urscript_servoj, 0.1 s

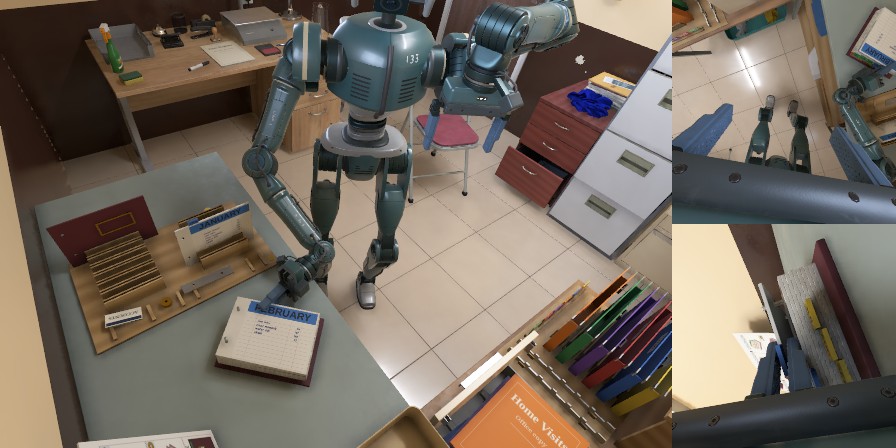R joints 43 23 -80 63 -32 -86 32, 602 -296 66, 73 -67 -10, -1 13 -99, 9. L joints 132 15 -113 68 -49 98 -133, 492 86 489, 0 0 -100, 0 -100 0, 110. Torso joints 469. Base. Camera 1089 -203 889, -68 8 -73, 4 100 8
servoj([0.7535, 0.3979, -1.4044, 1.0994, -0.5597, -1.4943, 0.5551]) # right
rq_move(233) # right
servoj([2.3115, 0.2653, -1.9637, 1.1822, -0.8579, 1.7076, -2.3189]) # left
rq_move(0) # left
set_torso([0.469])
set_base([0.000, 0.000, 0.0000])

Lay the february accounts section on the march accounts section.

servoj([0.7343, 0.3788, -1.4061, 1.1567, -0.5736, -1.5641, 0.5304]) # right
servoj([2.3120, 0.2666, -1.9637, 1.1837, -0.8579, 1.7072, -2.3186]) # left
set_base([0.000, 0.000, 0.0001])
